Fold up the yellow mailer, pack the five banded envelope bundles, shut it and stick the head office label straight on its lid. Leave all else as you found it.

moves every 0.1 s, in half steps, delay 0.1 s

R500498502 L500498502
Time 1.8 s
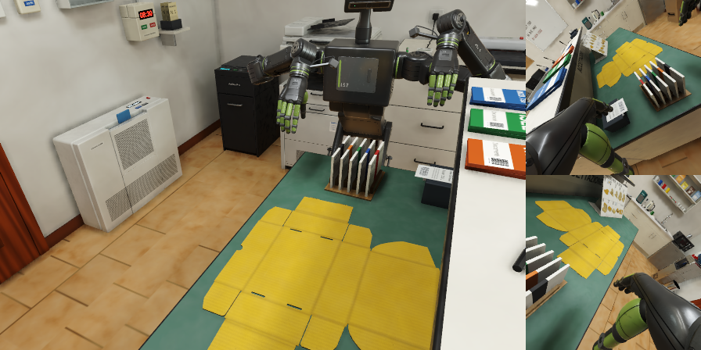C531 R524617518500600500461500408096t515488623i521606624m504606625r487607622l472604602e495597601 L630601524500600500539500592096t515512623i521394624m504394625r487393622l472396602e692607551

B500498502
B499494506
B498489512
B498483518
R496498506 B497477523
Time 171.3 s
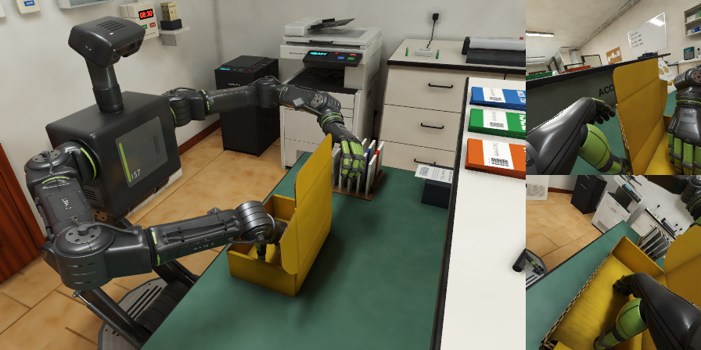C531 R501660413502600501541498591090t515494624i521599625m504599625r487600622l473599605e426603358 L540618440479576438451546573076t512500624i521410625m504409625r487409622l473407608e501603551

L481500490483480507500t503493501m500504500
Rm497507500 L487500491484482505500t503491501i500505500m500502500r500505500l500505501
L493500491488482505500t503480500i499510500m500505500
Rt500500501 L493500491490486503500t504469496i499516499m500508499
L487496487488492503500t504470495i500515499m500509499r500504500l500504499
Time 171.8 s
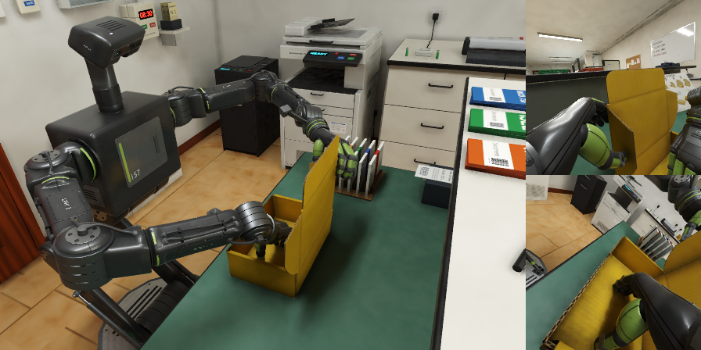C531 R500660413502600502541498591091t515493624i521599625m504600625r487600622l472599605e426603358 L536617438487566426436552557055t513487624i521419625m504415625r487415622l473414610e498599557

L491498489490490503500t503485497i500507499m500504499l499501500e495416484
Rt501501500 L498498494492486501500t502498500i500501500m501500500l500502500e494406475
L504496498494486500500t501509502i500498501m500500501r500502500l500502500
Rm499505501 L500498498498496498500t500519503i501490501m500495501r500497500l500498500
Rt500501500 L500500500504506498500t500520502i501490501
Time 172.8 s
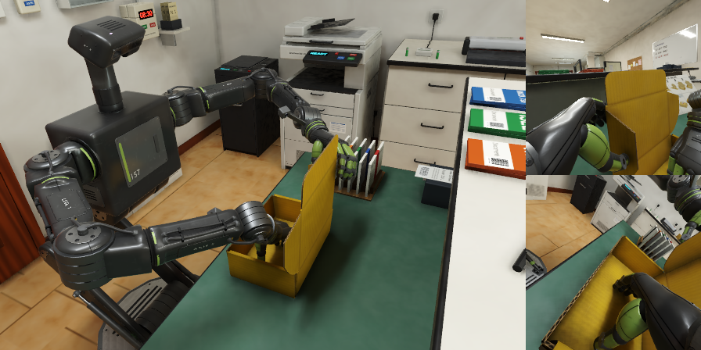C531 R501660413502600501541498591092t515493624i521599625m504602625r487600622l472599605e426603358 L537618437487566426437552558068t515496624i521412625m504415625r487415622l472412609e499596556

L515494507519526491500t501504500i500500501m500497500l500498499
Rm500501501 L520494506517524489500t501505500i500498500m500495500r500495500l500495498
L522496504517522489500t499499500i500498500
L523496510515520489500i500497500m500496500r500496500l499494498
Rm499500501 L528492528513516491500
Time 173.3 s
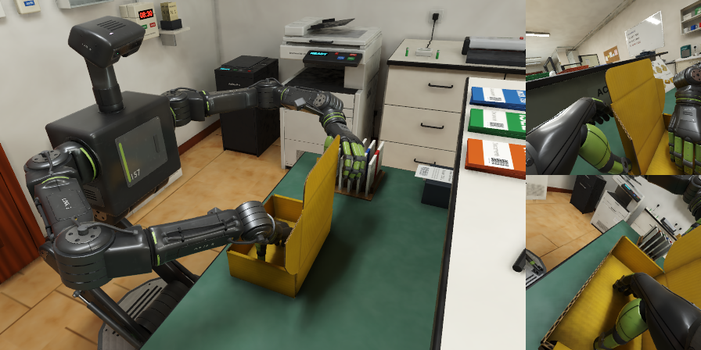C531 R501660413502600501541498591092t516493624i521599625m504602625r487600622l472599605e426603358 L542618440478579443457545579077t516501624i521409625m504409625r487408622l473410609e502604549

L534492551510512495500
Rt499501500 L539488571504506496500
Rm500499502 L538488579502502498500t500500501
L531492567
Rt499502501 L521494544
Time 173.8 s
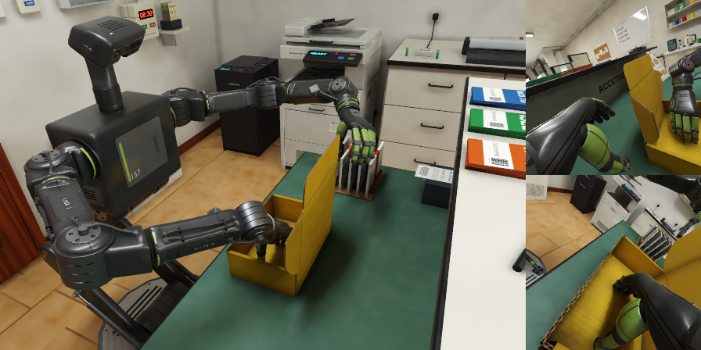C531 R501660413502600501541498591092t515493624i521599625m504601625r487600622l472599605e426603358 L552615457478584450465541584077t515500624i521407625m504407625r487406622l472406607e502604550

L510496523
Rm500499501
hold
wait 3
Rt499502500 L498498498
Rm500498501 L496498496
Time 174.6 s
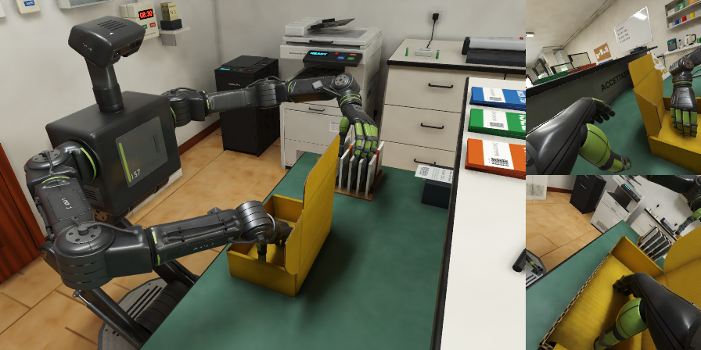C531 R501660413502600501541498591091t515494625i521599625m504601625r487600622l472599605e426603358 L554615461478584450465541584077t515500625i521407625m504407625r487406622l472406607e501604551

hold
Rt499502500
hold
Lt500501500i500501500m500501500r500501500l500501500
L496494500t500498500i500502500
Rm500497501 L490488499502500498500t500491500i500506500m500503500r500504500l500503501
L480480500504500498500t500497500i500503500m500503500e497482512
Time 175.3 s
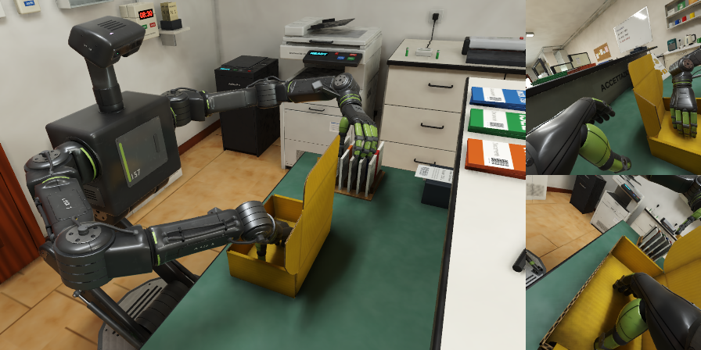C531 R501660413502600501541498591092t515493624i521599625m504601625r487600622l472599605e426603358 L553615461478584450465541584077t515500625i521408625m504408625r487407622l472407607e501604551

L472472500506502498500t500501500i500501500m500501500r500505500l500503501
L470468498506502498500t500492500i500506500m500504500r500504500l500503501
L468470498508500499500t500497499i500504500m500505500r500504500l500503501
Rm500497501 L468468498508500497500i500504500m500505500r500504500l500504501
L470466498506500496500t500500499i500502500m500501500r500505500l500505500
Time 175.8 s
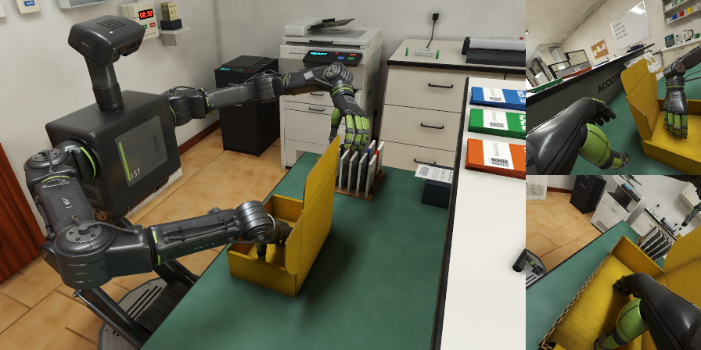C531 R501660413502600501541498591092t515493624i521599625m504601625r487600622l472599605e426602358 L546608461479587455466537587061t515491625i521415625m504413625r487413622l472411609e500599554

Rt500503501 L470468498506500498500t500489500i500507500m500503500r500504500l500505500
L470468498508500499500t500494500i500505500m500505500r500504500l500504500
Rt500504501m500496502 L468468498508500499500t500495500i500504500r500504500l500504500
L468468498506500498500t500498500i500503500m500505500r500505500l500504500
L468466496506500496500t500497500i500504500m500505500r500505500l500504500
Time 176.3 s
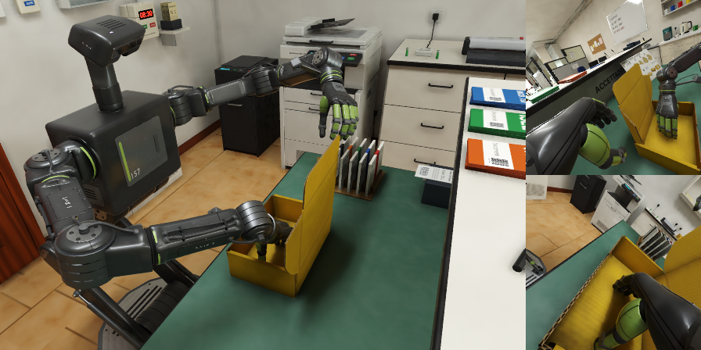C531 R501660413502600501541498591092t515493624i521599625m504601625r487600622l472599605e426602358 L538600461481590461467531589050t515485624i521421625m504419625r487420622l473418609e499594556

L468466494508498497500t500496500i500504500m500505500r500504500l500504500e496468498
L465464485508494497500t500496500i500504500m500505500r500504500l500504500
L464458475508490495500i500504500m500505500r500504500l500504500
R494516498 L465458459511482493500t500496500m500504500l500503500
L468462441511474491500t500498500m500501500r500502500
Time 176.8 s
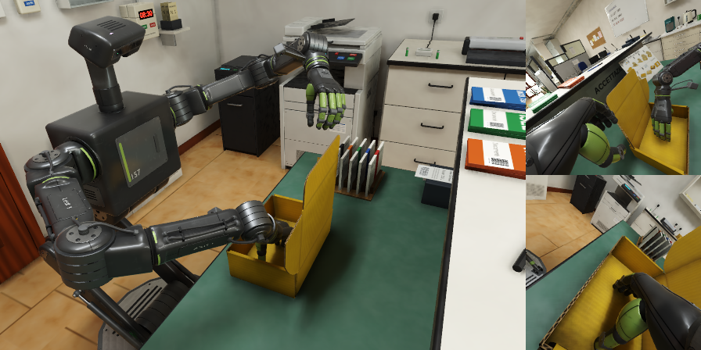C531 R501660413502600501541498591091t515493624i521599625m504601625r487600622l472599605e426603358 L530590458486593467464526590038t515480624i521427625m504426625r487427622l473425609e498586555

L473466432509470489500t501487498i500507499m500503499
Rm500495502 L479470430509468489500t500496500i500503500m500502500
L481474430509466489500t501489498i500507499m500504500e495438439
L483476431507466488500t499506501i500496500m500499500e489436435
L485474431507468488500m500499500
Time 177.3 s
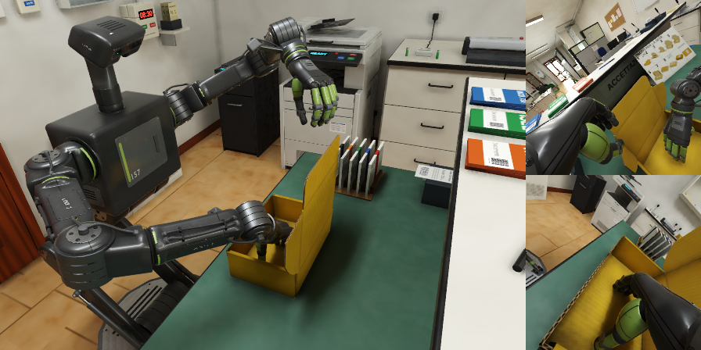C531 R501660413502600501541498591091t515494624i521599625m504601625r487600622l472599605e426603358 L524582440503597475442522578025t516472623i521433625m504430625r487428622l473426609e498571541

L487476431507468488500
Rm501495501 L500482428507466490500
L520492425505466492500
Rm501494501 L531498434502472494500
L532504452500480498500
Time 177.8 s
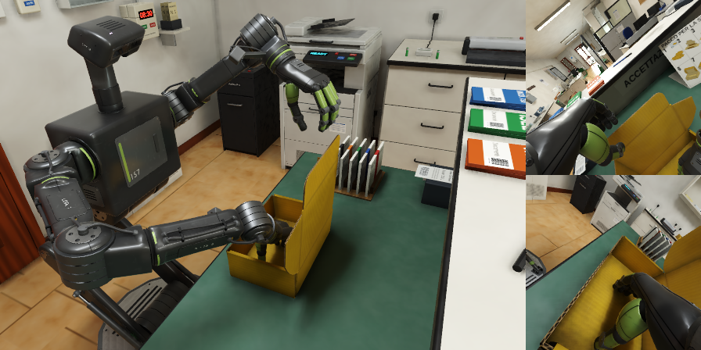C531 R501660413502600501541498591091t515494624i521599625m504601625r487600622l472599605e426603358 L525577421518597485422523558033t515477624i521429625m504429625r487428622l473426609e494558517

L524506476500490500500e491498463
L511502493500496498500
hold
hold
hold
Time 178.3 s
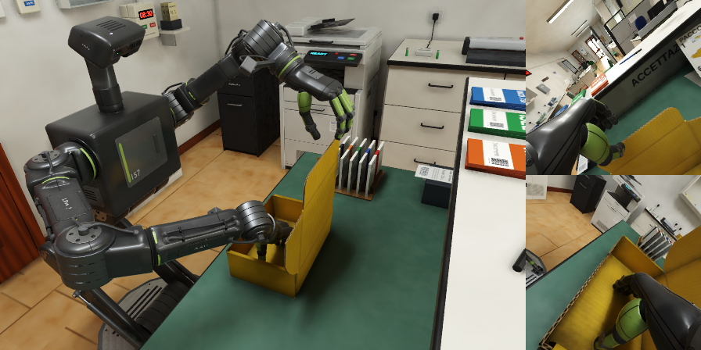C531 R501660413502600501541498591091t515494624i521599625m504601625r487600622l472599605e426602358 L530578414521597488417524550033t515477624i521429625m504429625r487428622l473426609e492557507

Rm500493502
hold
L502500504
Rt500502501m500493501
L500498502
hold
Rm501493501
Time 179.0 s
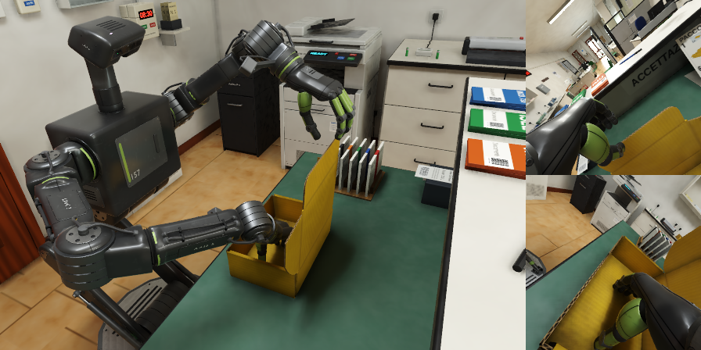C531 R501660413502600501541498591091t515494625i521599625m504601625r487600622l472599605e426603358 L531579414521597488417524550033t515477624i521429625m504429625r487428622l473426609e492557507

L498500500
L498508500
Rt500502500 L496520502t500499500r500502500l500502500
L498532502t501493499i500502500m500501500
L498538502t500495500i500504500m500504500r500504500l500504500
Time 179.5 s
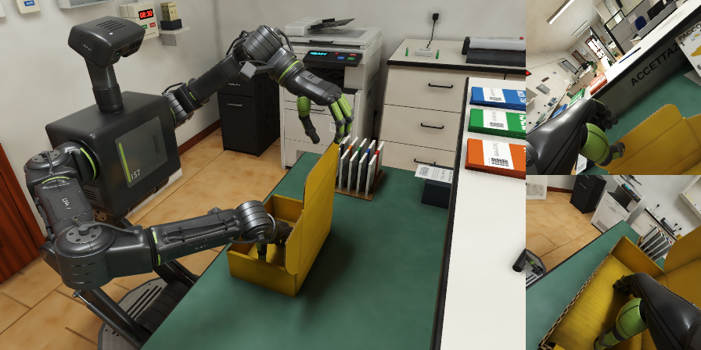C531 R501660413502600501541498591091t515493625i521599625m504601625r487600622l472599605e426602358 L530582414521597488417524550033t515477624i521429625m504429625r487429622l473427609e492557508

Rt500503500m501492502 L498538500t500497500
Rt500503500 L498532500t500498500i500504500m500504500r500505500l500505500
Rm500492502 L498520502t500498500i500503500m500504500
L498508502t500501500i500499500m500499500
Lt501492498i500503499m500502499
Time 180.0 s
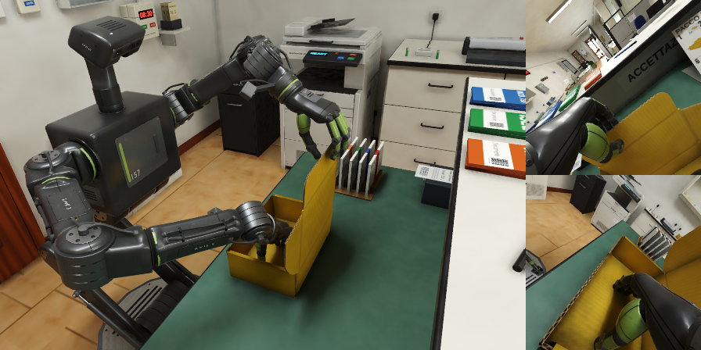C531 R501660413502600501541498591092t515493624i521599625m504601625r487600622l472599605e426603358 L530590414521597488417524550021t515471624i521434625m504435625r487435622l473433609e495561509

Lt500501500i500500501m500499500r500501500l500502500
Rt500503501 Lt500493499i500504500m500503500r500503500l500503500
L500500500t499500501i500503501m500503501
Lt500496499i500503499m500501500
Lt502484495i500510497m500504498
